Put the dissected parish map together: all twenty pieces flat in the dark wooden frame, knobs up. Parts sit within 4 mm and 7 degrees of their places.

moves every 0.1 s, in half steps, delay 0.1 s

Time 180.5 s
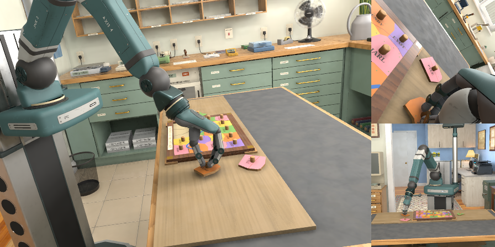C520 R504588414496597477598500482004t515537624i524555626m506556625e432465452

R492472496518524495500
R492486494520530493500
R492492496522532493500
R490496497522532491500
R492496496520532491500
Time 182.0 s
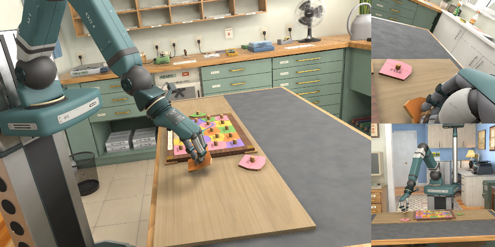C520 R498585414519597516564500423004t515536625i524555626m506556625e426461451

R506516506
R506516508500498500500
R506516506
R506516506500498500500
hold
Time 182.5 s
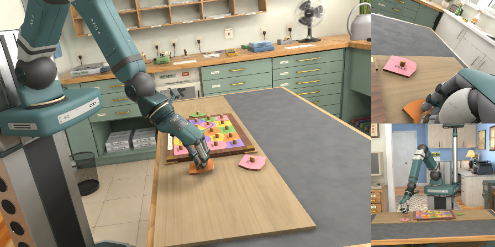C520 R500589416519597516565500424003t515536625i524555626m506555625e429464450

R502504502
hold
hold
Rt500503499i500498499m500499500
R500500502500498500500t500501500i500501500m500500501
Rt500498500i500502500m500502500
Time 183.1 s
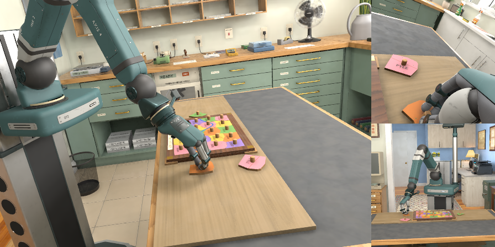C520 R500590416519597516566500425004t515536625i524555626m506555625e430464449

R500500504500498502500t500496500i500504500m500505500
R500500504496492504500t500496500i500504500m500505500
R502500502490484508500
R504500502489478513500m500502500
R504500502487474513500i500502500
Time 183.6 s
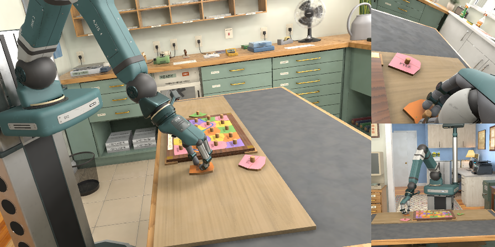C520 R500590416515598514570500429013t515531625i524560626m506560625e430464450

R502500504485472513500
R502500504485472513500t500501500i500501500
R502500502485472511500
R502500502484472509500
R502500504482472509500i499499500
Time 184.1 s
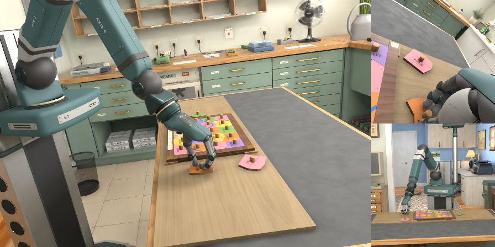C520 R500591416502600502585500448014t515532625i524562626m506561625e431464450

R502500504484474509500t500507500i499494500m500496501
R502502504484476507500
R500502502486480505500t500507499i500493499m500495500
R500502502492488504500t500502499i500493499m500494499
Rt500503499i500498500m500499500
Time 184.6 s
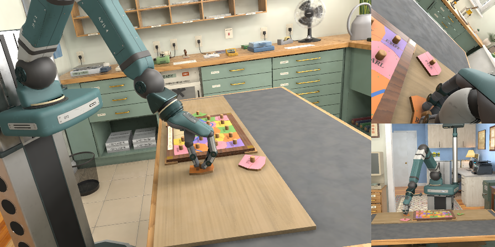C520 R500590417496599488595499468005t515536625i524557626m506557626e431464451

Rt500508498i499498499m500499499
R498502500500500500500t500509498
hold
R500498500m500498499
R500478500
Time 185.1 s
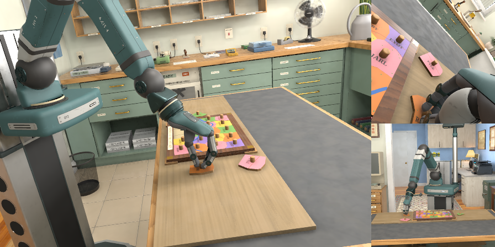C520 R500590417496599486595500470004t515537625i524556626m506557625e431464452

R498456504
R492444530502498500500
R485448563504494498500
R480468589506494498500
R477486605510494498500
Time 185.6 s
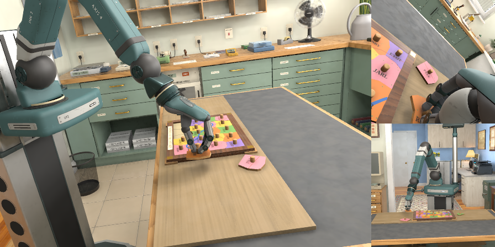C520 R499580423497599487596500472004t515538625i524557626m506557626e424457457

R476498613512494497500
R478500617514494497500
R476500619514494497500
R478502617514492497500
R479508609512490499500
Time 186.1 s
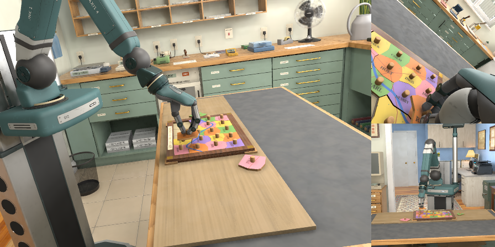C520 R492579451500600497597499477004t515538625i524557626m506557626e418452468

R483516597508488500500
R489528565506492500500
R496536532
R500526510502498500500
R502512504
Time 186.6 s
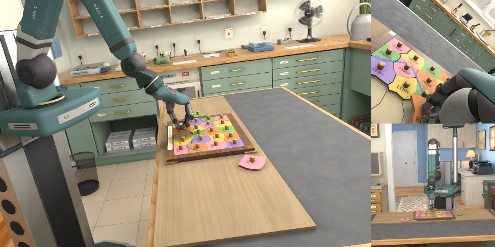C520 R488584470500600503599500484004t515538625i524557626m506557626e420452474

Rt501506499i500496499
R500500502
hold
hold
R498500500502504500500
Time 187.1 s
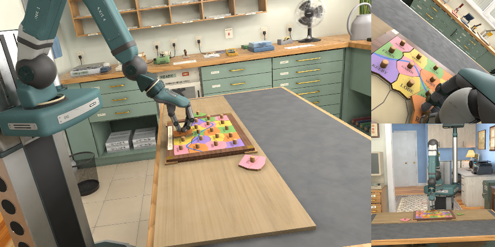C520 R488585470500600503599500485003t515538625i525556626m506557626e422453474

R498500500504506498500
R498506500504506498500
R498510500502502500500
R500514500
R502512502
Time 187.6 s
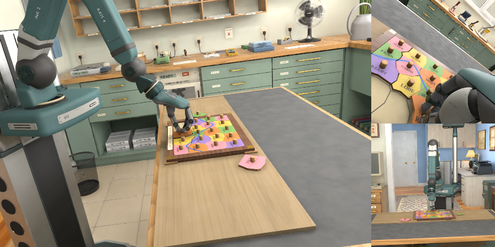C520 R487586471501600505598500481003t515538625i525556626m506557626e423454474

R500508502
R500504502
R500502498
hold
R500500496
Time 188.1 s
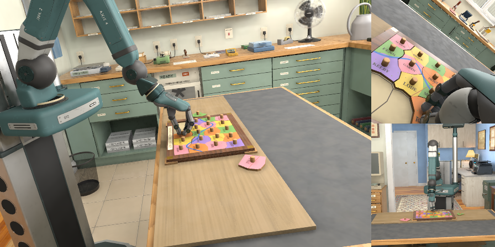C520 R488588471501600505598500482003t515538625i525556626m506557625e425455473

R500500498
hold
hold
Rt501503499i499499499m500499499
Rt500501500i500500501m500499500
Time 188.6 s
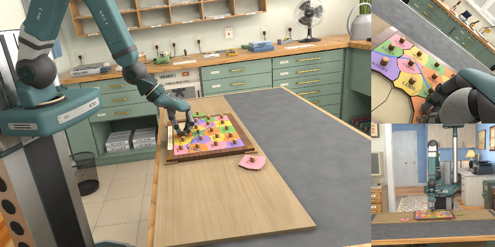C520 R488588470501600505598500482003t515538625i525556626m506557625e425455473

R500500500500498500500t500498500i500502500m500502500
R500496500t500496500i500504500m500504500
R500480504t500492499i501509500m500507500
R503464512500498500500t500494499i500505499m500506500
R512466543504494500500t500497499i499501499m500501500
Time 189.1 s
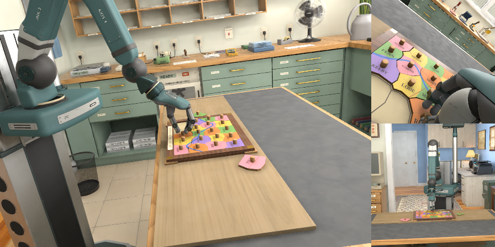C520 R488586471501600505598500482015t515532625i525563626m506562625e423454474

R522478575506488500500t500501500m500498500
R529490597510488500500
R531496605512490497500t500501500i500499500
R529500609514492497500
R530502611514492499500
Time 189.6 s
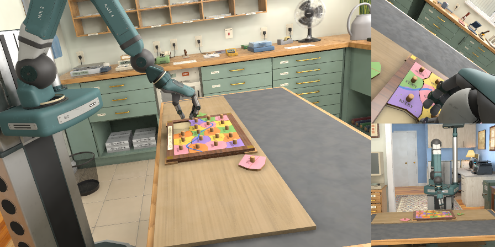C520 R494581492501599512600500491014t515532625i524562625m506562625e421452480

R530502611514492499500
R529500609514492497500
R527504601512492497500
R522510589510492500500
R515520561
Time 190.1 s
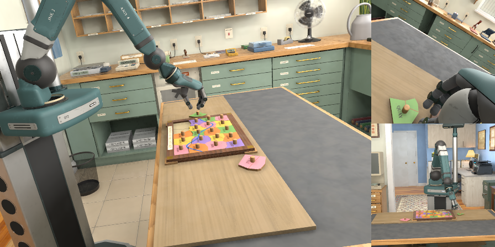C520 R501582518501598522600500498014t515532625i524561625m506562625e426456490

R508526534
R501518514502498500500
hold
hold
R500500500
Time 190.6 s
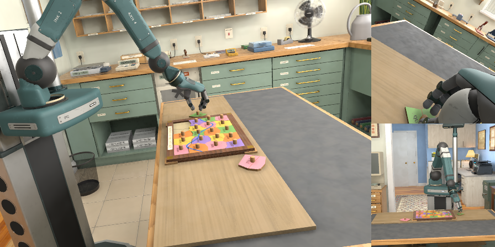C520 R502586525500597524600500500014t515532625i524561625m506562625e430460494

R500502500
R500510500
R500518500t500506500i500496500m500495500
R502520500
R502518500t500506500i500495500m500495500
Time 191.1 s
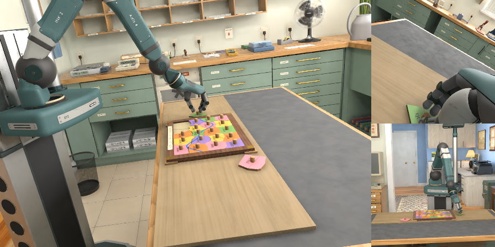C520 R502589525500597524600500500009t515535625i524559625m506559626e432461495

Rt500505500i500495500m500494500
R500504498t500502499i499500500m500499499
R500504498500500500500t500506498i499499499m500499499
hold
Rt500505498
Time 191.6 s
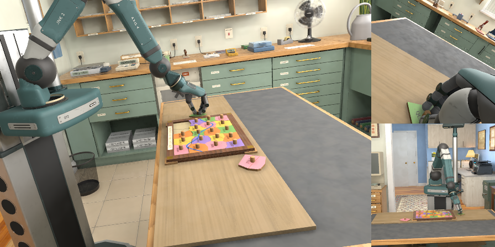C520 R502590525500597524600500500005t516537625i524557625m506556625e433463495

R498498500
R498482500
R496464500498496500500
R490460502490486499500
R484468505484478499500
R482480507480472499500
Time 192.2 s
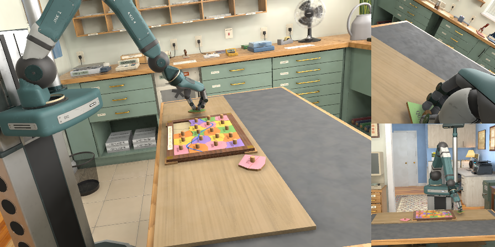C520 R501585525500598521600499504004t515538624i524558625m507557625e429459494

R482488507480470499500
R484492507480470497500
R484494507480470495500
R484496507482470495500
R486498505482470493500
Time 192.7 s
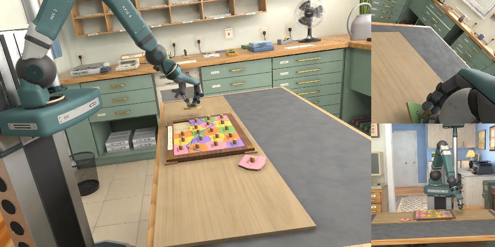C520 R497581525499600503595500530004t515538624i524558625m507557625e425456494

R486500505482470493500
R484500505482470493500
R482500505482470491500
R482502505483470489500
R482502507483470487500
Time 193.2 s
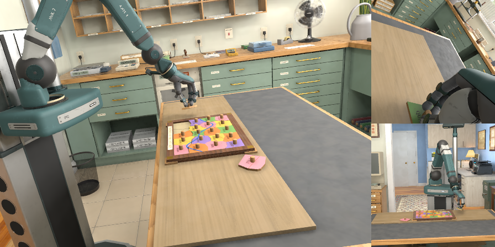C520 R493581526508599487584500555004t515538624i524558625m507557625e422455495

R480502505483470487500
R480502505485474487500
R480506503487478489500
R484514503492484492500
R490520502496492496500
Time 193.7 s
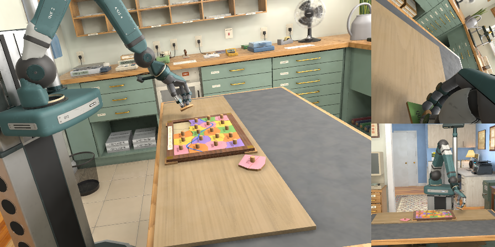C520 R489582526524595478568500574004t515538624i524558625m507557625e420454496

R498520500
R502516498
R504514496
R508512494500502500500
R508512492
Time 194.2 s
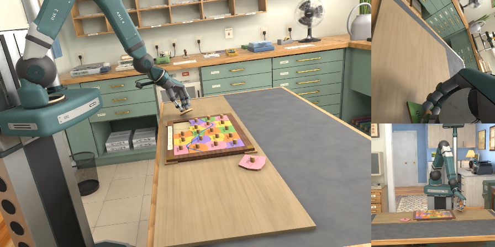C520 R489586526526594477565500576004t515538624i524558625m506557625e424456498

R508514494500502500500
R506514494
R506514494500502500500
hold
Rt501503499m500497498
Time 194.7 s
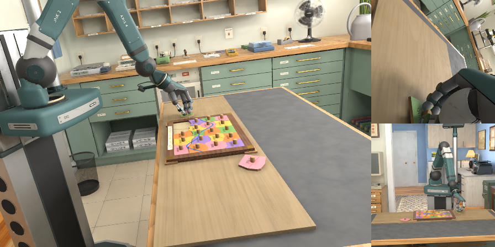C520 R490590524526594477567500575004t515538624i524557625m507557626e427459498

hold
hold
Rt500502500m500499500
R500502498500502500500t500501500i500501500m500500501
R502500498t500498500i500503500m500503500
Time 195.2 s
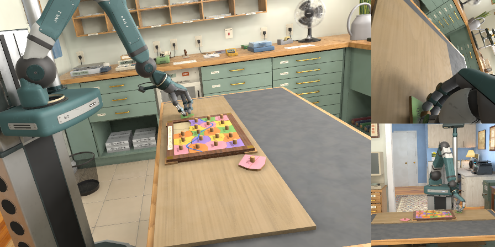C520 R491590524526594477567500574005t515536624i524557625m507557625e427459498

R502498498502502502500t500497499i500504500m500504500
R502498498506510506500
R502500498512518509500t500498500i500501500m500503500
R504500498515526513500m500501500
R504500498517530515500i500501501
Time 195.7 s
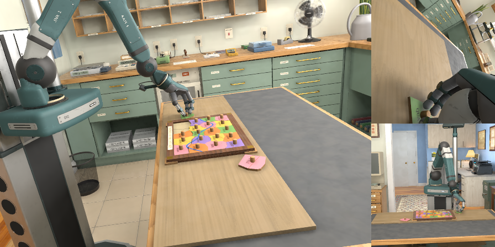C520 R491590524521596479572500569012t515533624i524560625m507561625e427459498

R504500498519532515500
R504500498519532513500
R504500496521532511500
R502500496520532509500
R502500496520532507500
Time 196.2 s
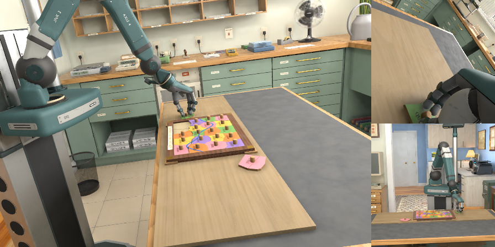C520 R491590524504600492588500547014t515532624i524561626m507561625e428459497

R502500496520532507500
R500502494520532507500
R500502494520530505500t500505500i500494500m500495500
R500500496520528503500
R500500496518526501500t500505500i500493499m500495500
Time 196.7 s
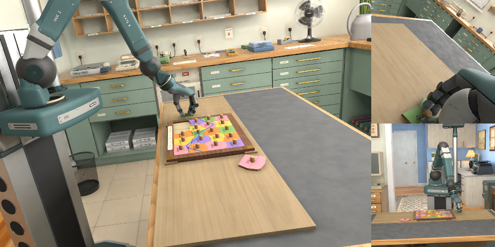C520 R491590524498599511598500520012t515533624i524560626m507560625e429459496

R500502496512516501500t500500499i500493499
R500502498t501504499i499497499m500498499
Rt501505498i499499499
hold
hold
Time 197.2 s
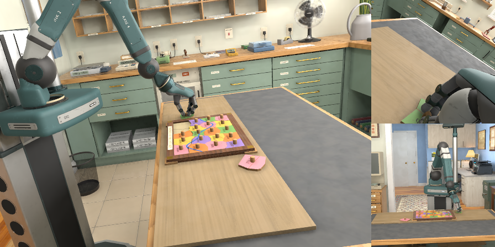C520 R491590524499598520600500508005t515535624i524555626m507556625e429459495

R500496500
R500478500
R500456496
R495442472496502500500
R489442444492502500500
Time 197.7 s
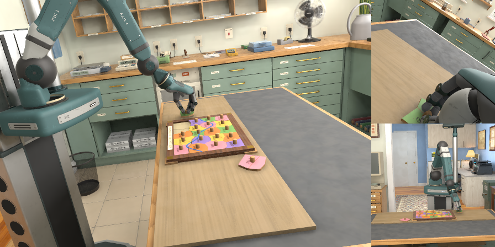C520 R491586524499598520600500508005t515536624i524556625m507557625e425457494

R486462417486500499500
R485484397480498499500
R484498389478496499500
R484502389476496499500
R485508393480498499500
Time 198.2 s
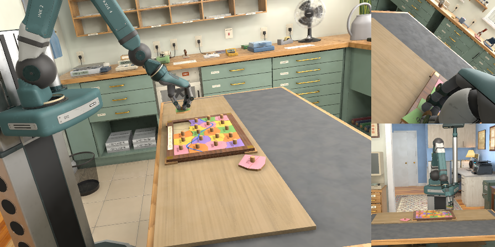C520 R488578502500600507600500508005t515536624i524556625m507557625e415450485

R487518405484502499500
R491530438490504500500
R497534470
R500524490
R502512496
